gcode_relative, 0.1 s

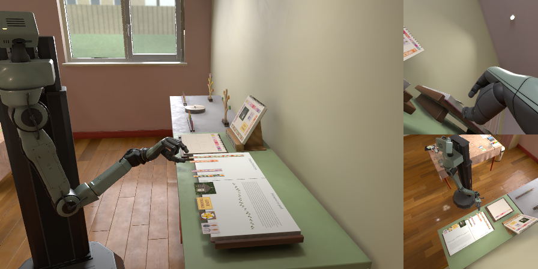R 152 571 30, 70 65 -29, 18 22 96, 16, tips 20 32 149, 20 81 150, 8 52 90, -13 48 80. Base. Camera 1277 164 559, -86 38 -34, 40 92 1

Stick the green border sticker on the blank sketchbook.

G91 G1 X2.1 Y5.8 Z-0.9 A0.0 B0.0 C0.0 S9.9
M100 (index) 1.0 -0.5 0.0
